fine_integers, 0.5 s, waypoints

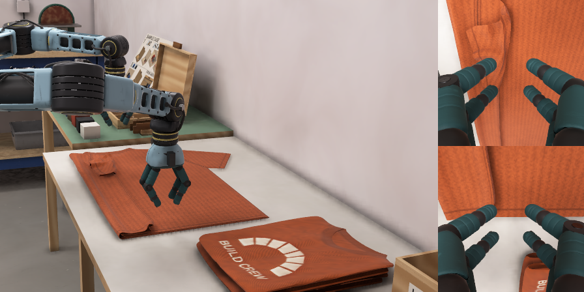R 505 -230 80, 0 0 -100, 100 0 0, 30, tips 19 -23 131, 19 23 131, -19 23 131, -19 -23 131. L 510 265 151, 0 0 -100, 100 0 0, 32, tips 19 24 131, 19 -24 131, -19 -24 131, -19 24 131. Base. Camera 89 -1505 599, 38 88 -28, 92 -39 3
50494,-23031,8040,-22194,-22202,71,2994,1860,-2299,13085,1857,2315,13093,-1857,2301,13118,-1857,-2326,13107,50997,26531,15125,-22199,-22223,-36,3203,1859,2448,13122,1857,-2375,13135,-1857,-2410,13119,-1857,2400,13138,0,0,0

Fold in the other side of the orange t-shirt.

50483,-23022,7990,-22207,-22222,36,2997,1860,-2293,13083,1857,2273,13140,-1857,2343,13122,-1857,-2257,13150,50979,26523,15121,-22202,-22231,-29,3172,1859,2448,13138,1857,-2352,13133,-1857,-2428,13119,-1857,2377,13137,4360,2,0
